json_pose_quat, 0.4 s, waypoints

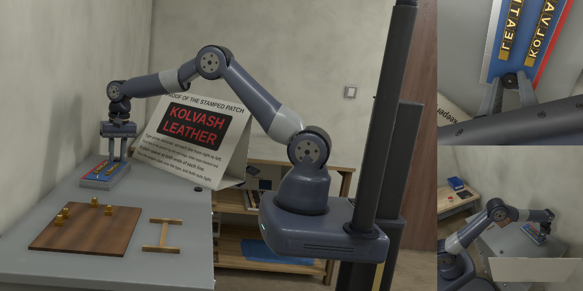R 653 -215 995, 1 0 -100, 89 45 1, 25. Base. Camera 377 1059 1379, -5 -97 -23, -99 2 11
{"arm": {"position": [0.653, -0.215, 0.995], "rotation": [0.004, 0.524, 0.852, 0.001], "gripper": 0.025}, "base": [0.000, 0.000, 0.000]}

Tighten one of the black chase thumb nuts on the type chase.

{"arm": {"position": [0.653, -0.215, 0.994], "rotation": [0.002, 0.854, 0.520, 0.001], "gripper": 0.015}}
